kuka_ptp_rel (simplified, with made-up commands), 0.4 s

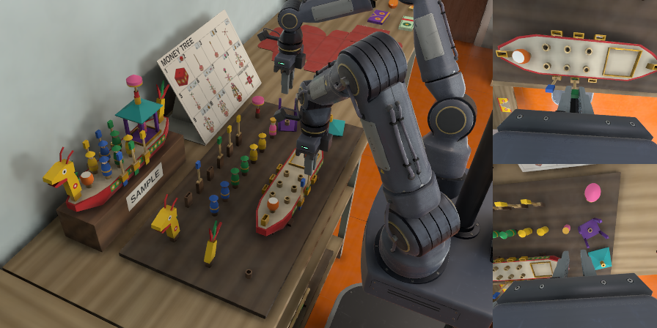R joints 1 32 5 82 -24 70 12, 525 -240 976, 0 0 -100, 0 -100 0, 22. L joints -35 33 2 112 -21 50 52, 354 9 917, -2 0 -100, 0 -100 0, 13. Torso joints 488. Base. Camera 81 943 1746, 33 -68 -65, -90 -44 0

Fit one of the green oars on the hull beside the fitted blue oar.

L: PTP_REL {A1 0.07, A2 1.06, A3 -0.36, A4 0.58, A5 -0.45, A6 -1.67, A7 0.34}
L: GRIP(10.3)
